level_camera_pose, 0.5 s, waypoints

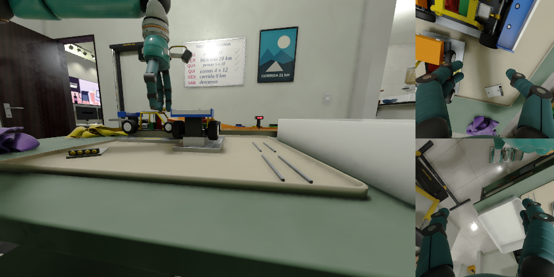R 304 -242 -58, 0 100 0, -83 0 57, 126, tips 0 -75 146, 12 74 147, -12 74 147. L -122 -32 359, 0 100 1, 7 1 -100, 77, tips 0 48 145, 12 -46 147, -12 -46 147. Base. Head 34 9. Camera 936, 0 15 99, 100 0 0
R576440235500600500417500557126t500500500i500500500m500500500 L470492340500600501507501400077t500500500i500500500m500500500 B500500500 E500500

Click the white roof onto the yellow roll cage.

R576440235500600500418500557126 L436507325500600499540500408078 E499500
